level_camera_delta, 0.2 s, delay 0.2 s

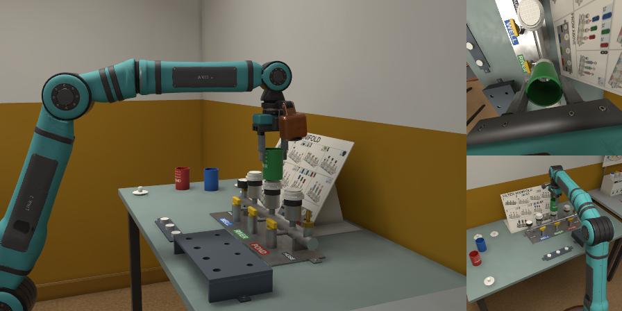R 113 218 1320, 0 100 0, 93 0 36, 57. Camera 439, 0 16 99, 100 0 0

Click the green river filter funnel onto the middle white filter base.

R500506501500500500490
